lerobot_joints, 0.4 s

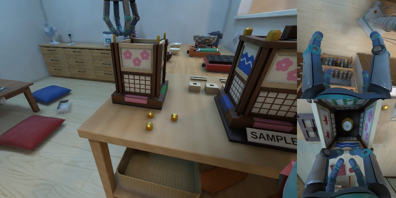R joints 88 61 -71 87 97 -94 -35, 527 -288 204, 2 -2 -100, 19 98 -2, 22, tips 0 -18 123, 18 0 122, 0 17 122, -18 0 123. L joints 111 102 -81 115 -62 103 -51, 339 407 332, 0 0 -100, 0 -100 0, 126, tips 0 73 123, 73 0 123, 0 -73 123, -73 0 123. Torso joints 392. Base. Head -41 30. Camera 146 -59 228, 66 -57 -50, -65 -76 0
{"right_j1.pos": 88.0, "right_j2.pos": 61.1, "right_j3.pos": -71.0, "right_j4.pos": 86.5, "right_j5.pos": 96.6, "right_j6.pos": -93.8, "right_j7.pos": -34.7, "right_grip.pos": 17, "right_thumb_x.pos": 0.0, "right_thumb_y.pos": -17.9, "right_thumb_z.pos": 122.6, "right_index_x.pos": 18.0, "right_index_y.pos": 0.0, "right_index_z.pos": 122.2, "right_middle_x.pos": 0.0, "right_middle_y.pos": 17.3, "right_middle_z.pos": 122.1, "right_ring_x.pos": -17.7, "right_ring_y.pos": 0.0, "right_ring_z.pos": 122.8, "left_j1.pos": 110.9, "left_j2.pos": 101.9, "left_j3.pos": -81.2, "left_j4.pos": 115.3, "left_j5.pos": -61.6, "left_j6.pos": 103.4, "left_j7.pos": -50.9, "left_grip.pos": 100, "left_thumb_x.pos": 0.0, "left_thumb_y.pos": 72.7, "left_thumb_z.pos": 123.1, "left_index_x.pos": 72.8, "left_index_y.pos": 0.0, "left_index_z.pos": 123.1, "left_middle_x.pos": 0.0, "left_middle_y.pos": -72.8, "left_middle_z.pos": 123.1, "left_ring_x.pos": -72.8, "left_ring_y.pos": 0.0, "left_ring_z.pos": 123.1, "t1.pos": 391.6, "forward.pos": 0.0, "left.pos": 0.0, "turn_left.pos": 0.0, "pan.pos": -40.7, "tilt.pos": 29.9}

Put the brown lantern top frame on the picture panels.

{"right_j1.pos": 90.6, "right_j2.pos": 62.7, "right_j3.pos": -70.8, "right_j4.pos": 76.3, "right_j5.pos": 98.1, "right_j6.pos": -97.6, "right_j7.pos": -31.5, "right_grip.pos": 26, "right_thumb_x.pos": 0.0, "right_thumb_y.pos": -23.4, "right_thumb_z.pos": 123.1, "right_index_x.pos": 23.5, "right_index_y.pos": 0.0, "right_index_z.pos": 122.6, "right_middle_x.pos": 0.0, "right_middle_y.pos": 24.0, "right_middle_z.pos": 122.5, "right_ring_x.pos": -23.3, "right_ring_y.pos": 0.0, "right_ring_z.pos": 123.1, "left_j1.pos": 110.8, "left_j2.pos": 102.0, "left_j3.pos": -81.3, "left_j4.pos": 115.4, "left_j5.pos": -61.6, "left_j6.pos": 103.2, "left_j7.pos": -51.0, "left_grip.pos": 100, "left_thumb_x.pos": 0.0, "left_thumb_y.pos": 72.7, "left_thumb_z.pos": 123.1, "left_index_x.pos": 72.8, "left_index_y.pos": 0.0, "left_index_z.pos": 123.1, "left_middle_x.pos": 0.0, "left_middle_y.pos": -72.8, "left_middle_z.pos": 123.1, "left_ring_x.pos": -72.8, "left_ring_y.pos": 0.0, "left_ring_z.pos": 123.1, "t1.pos": 392.5, "forward.pos": 0.1, "left.pos": 0.0, "turn_left.pos": 0.0, "pan.pos": -40.7, "tilt.pos": 29.9}
